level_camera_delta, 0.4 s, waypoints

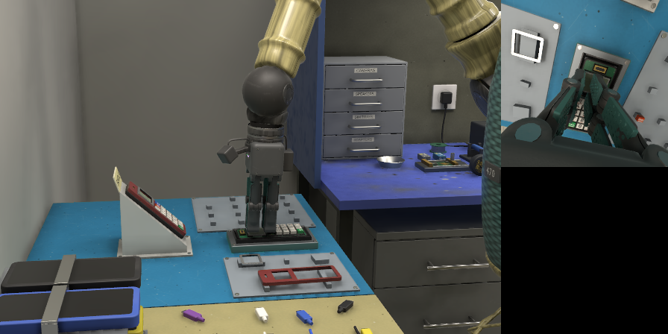R 19 394 1172, -5 100 0, -14 0 99, 11. Camera 440, 0 25 97, 100 0 0

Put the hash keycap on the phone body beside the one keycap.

R500505500500500500495
